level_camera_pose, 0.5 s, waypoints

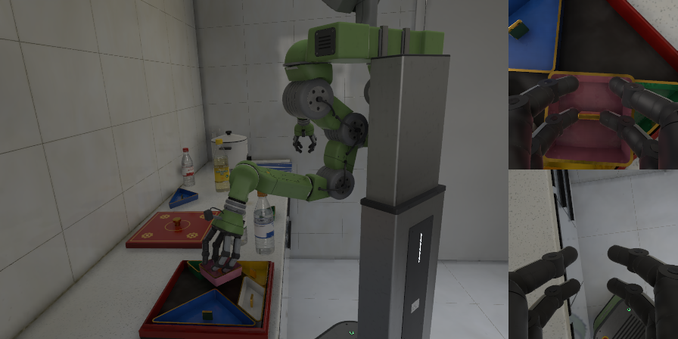R 236 322 1565, 9 91 41, 97 0 -23, 27, tips 18 -22 146, 18 22 146, -18 22 146, -18 -22 146. L -132 466 775, -37 86 -34, -65 2 76, 27, tips 18 22 146, 18 -22 147, -18 -21 148, -18 14 144. Base. Camera 538, -1 26 97, 100 6 0
R559580641509591541597500477027t500500500i500500500m500500500r500500500 L467616444463586466435502576027t500500500i500500500m500500500r500500500 B500500500

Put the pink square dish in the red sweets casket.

L467623444463586466435502576028i500499500m500516495r500483492
